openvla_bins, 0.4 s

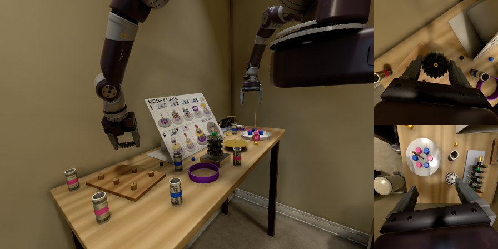R 393 -136 1022, -6 100 1, -85 -6 52, 94. L -218 70 606, 2 79 61, 99 -9 7, 65. Base. Camera 1097, -7 -98 -21

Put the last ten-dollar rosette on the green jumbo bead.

128 128 128 128 128 128 255 183 107 139 133 183 140 166 128 128 128
